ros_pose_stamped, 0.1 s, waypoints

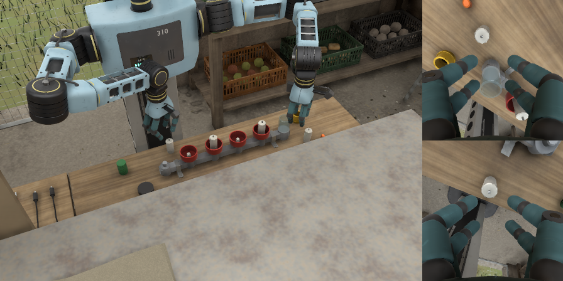R 240 -36 891, 0 0 -100, 42 -91 0, 35, tips 19 -26 131, 19 26 131, -19 25 131, -19 -25 131. L 379 383 914, 0 0 -100, 69 -72 0, 35, tips 19 26 131, 19 -25 131, -19 -25 131, -19 25 131. Base. Camera 1195 -210 1783, -67 24 -70, 36 93 -3
right_pose: {position: {x: 0.2399, y: -0.0358, z: 0.8913}, orientation: {x: -0.977, y: -0.214, z: -0.002, w: 0.002}}
right_gripper: {position: 0.0352}
right_thumb: {thumb_x: 0.0190, thumb_y: -0.0257, thumb_z: 0.1313}
right_index: {index_x: 0.0186, index_y: 0.0257, index_z: 0.1311}
right_middle: {middle_x: -0.0186, middle_y: 0.0252, middle_z: 0.1310}
right_ring: {ring_x: -0.0186, ring_y: -0.0254, ring_z: 0.1309}
left_pose: {position: {x: 0.3791, y: 0.3829, z: 0.9145}, orientation: {x: -0.928, y: -0.373, z: -0.002, w: 0.000}}
left_gripper: {position: 0.0350}
left_thumb: {thumb_x: 0.0187, thumb_y: 0.0257, thumb_z: 0.1314}
left_index: {index_x: 0.0186, index_y: -0.0255, index_z: 0.1309}
left_middle: {middle_x: -0.0186, middle_y: -0.0252, middle_z: 0.1307}
left_ring: {ring_x: -0.0186, ring_y: 0.0252, ring_z: 0.1309}
base: {forward: 0.0000, left: 0.0000, turn_left: 0.000}

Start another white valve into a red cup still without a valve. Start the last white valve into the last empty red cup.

right_pose: {position: {x: 0.2399, y: -0.0306, z: 0.8915}, orientation: {x: -0.977, y: -0.214, z: -0.003, w: 0.001}}
right_gripper: {position: 0.0354}
right_thumb: {thumb_x: 0.0190, thumb_y: -0.0259, thumb_z: 0.1312}
right_index: {index_x: 0.0186, index_y: 0.0265, index_z: 0.1311}
right_middle: {middle_x: -0.0186, middle_y: 0.0245, middle_z: 0.1310}
right_ring: {ring_x: -0.0186, ring_y: -0.0252, ring_z: 0.1308}
left_pose: {position: {x: 0.3790, y: 0.3885, z: 0.9119}, orientation: {x: -0.929, y: -0.371, z: 0.000, w: -0.003}}
left_gripper: {position: 0.0355}
left_index: {index_x: 0.0186, index_y: -0.0262, index_z: 0.1309}
left_middle: {middle_x: -0.0186, middle_y: -0.0236, middle_z: 0.1300}
left_ring: {ring_x: -0.0186, ring_y: 0.0250, ring_z: 0.1310}
base: {forward: -0.0001, left: 0.0016, turn_left: 0.000}
